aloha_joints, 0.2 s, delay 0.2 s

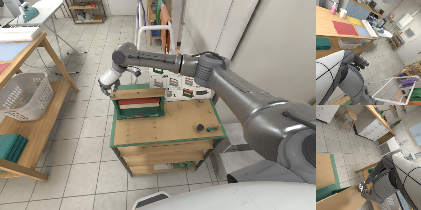R joints 67 28 -62 83 92 -58 -62, 678 59 226, 27 11 -95, -40 91 -1, 8, tips 16 34 135, 17 68 136, 7 47 80, -11 44 71. L joints 65 82 -22 120 -108 80 -40, 591 239 644, 61 -69 -39, -58 -72 37, 104, tips 9 10 133, 25 -112 135, 6 -113 135, -11 -113 131. Torso joints 883. Base. Head -17 52. Camera 129 -21 755, 59 -18 -79, -29 -96 0
[1.130, 1.428, -0.383, 2.091, -1.878, 1.393, -0.705, 1.00, 0.009, 0.010, 0.133, 0.025, -0.112, 0.135, 0.006, -0.113, 0.135, -0.011, -0.113, 0.131, 1.166, 0.482, -1.086, 1.446, 1.603, -1.016, -1.075, 0.07, 0.016, 0.034, 0.135, 0.017, 0.068, 0.136, 0.007, 0.047, 0.080, -0.011, 0.044, 0.071, 0.883, 0.000, 0.000, 0.000, -0.299, 0.902]

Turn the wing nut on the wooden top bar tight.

[1.129, 1.430, -0.382, 2.092, -1.876, 1.392, -0.706, 1.00, 0.009, 0.010, 0.133, 0.025, -0.112, 0.135, 0.006, -0.113, 0.135, -0.011, -0.113, 0.131, 1.226, 0.305, -0.944, 0.977, 1.902, -1.493, -2.143, 0.07, 0.016, 0.034, 0.134, 0.016, 0.068, 0.135, 0.007, 0.047, 0.080, -0.011, 0.044, 0.071, 0.883, 0.000, 0.000, 0.000, -0.299, 0.902]
